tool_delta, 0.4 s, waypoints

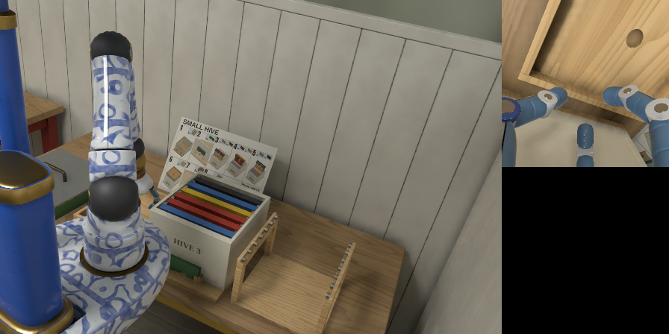R -240 871 1195, 9 97 22, 41 -24 88, 42, tips 0 -29 146, 25 15 147, -25 14 147. Base. Camera 1714, 7 49 87, 99 -14 0

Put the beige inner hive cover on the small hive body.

R499492542496499500499t500500500i500500500m500501500 B500500500
